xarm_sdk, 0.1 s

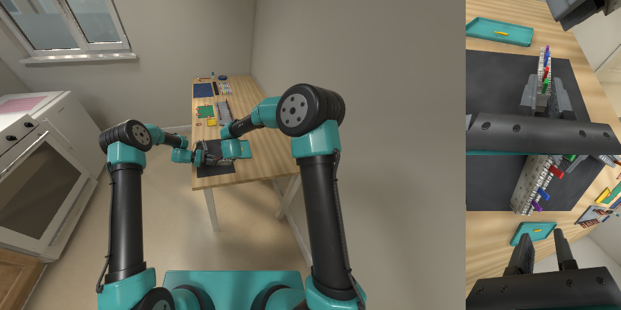R 667 16 108, 67 5 -74, 50 70 51, 32. L 673 117 41, 6 -96 -26, -100 -6 0, 20. Camera 51 0 704, 71 0 -71, 0 -100 0
right.set_servo_cartesian([667.3, 15.6, 108.2, 145.7, 26.1, 127.5])
right.set_gripper_position(289)
left.set_servo_cartesian([672.5, 116.9, 41.1, -179.5, -74.8, -86.8])
left.set_gripper_position(179)

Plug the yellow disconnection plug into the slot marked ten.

right.set_servo_cartesian([691.6, 2.7, 105.2, 136.6, 12.7, 106.8])
left.set_servo_cartesian([672.4, 117.0, 39.1, -179.9, -74.7, -86.5])
left.set_gripper_position(0)
